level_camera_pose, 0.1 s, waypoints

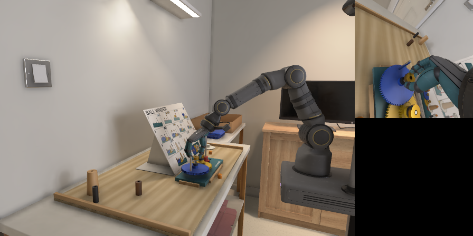R 74 288 881, -1 100 0, -96 -1 -27, 19, tips 13 23 104, 20 55 105, 6 54 105. Base. Camera 391, 0 15 99, 100 -1 0
R519572470499600500404499473019t500500500i500500500m500500500 B500500500

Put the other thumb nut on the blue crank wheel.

R518572470499600500404499473005t501516495i499492497m500492497 B500499500
